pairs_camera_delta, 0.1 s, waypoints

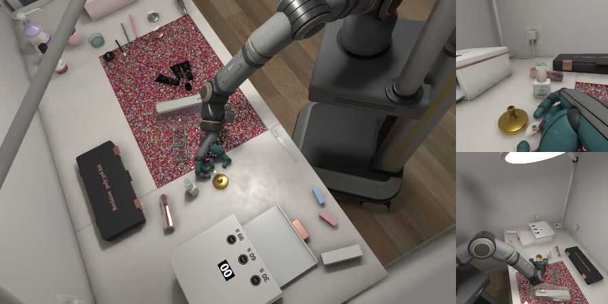R -27 59 932, 50 83 24, -83 54 -13, 24, tips 13 14 91, 13 65 91, 5 37 63. Camera 1602, -14 -44 -89

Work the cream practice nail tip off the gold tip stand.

position x=+4 y=-8 z=+4 rotation rx=+0.3 ry=-0.4 rz=-0.1 grip=+1 thumb thumb_x=+0 thumb_y=+0 thumb_z=+0 index index_x=+0 index_y=-1 index_z=+0 middle middle_x=+0 middle_y=+0 middle_z=+0
